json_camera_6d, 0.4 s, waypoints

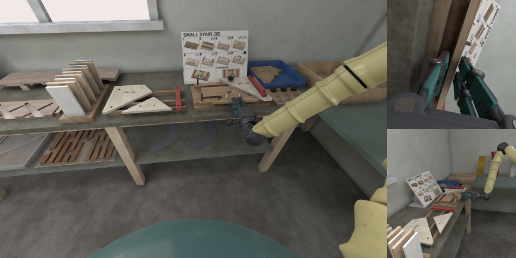R 221 -134 784, -12 -70 70, 0 -71 -71, 20. Base. Head -2 45. Camera 494, 0 -71 -71
{"arm": {"position": [0.221, -0.134, 0.784], "rotation": [-0.993, 0.083, -0.080, -0.002, -0.706, -0.708], "gripper": 0.020}, "base": [0.000, 0.000, 0.000], "head": [-0.041, 0.784]}

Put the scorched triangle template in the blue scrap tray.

{"arm": {"position": [0.220, -0.138, 0.787], "rotation": [-0.993, 0.085, -0.080, -0.003, -0.705, -0.709], "gripper": 0.007}, "base": [0.000, 0.000, 0.000], "head": [-0.041, 0.783]}
